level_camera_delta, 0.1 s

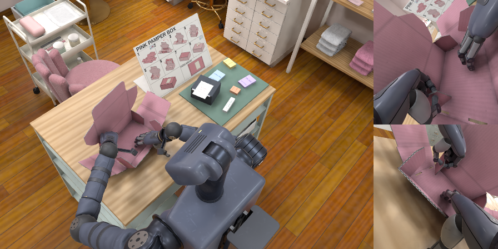R -118 1389 849, 2 100 -2, -94 3 34, 96, tips 15 -33 110, 21 126 110, 4 128 110, -13 127 108, -30 122 87. L -300 1349 847, -22 96 15, 1 16 -99, 0, tips 16 -38 105, 19 -51 109, 6 -45 63, -10 -43 56, -22 -42 51. Base. Camera 2233, 2 81 59, 100 -3 0

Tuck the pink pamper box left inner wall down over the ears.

R506521498494500489500t500500500i500500500m501479511r500500500l500500500 L500511503499501499500t506478486i506522479m500500500r500500500l500500500 B500500500
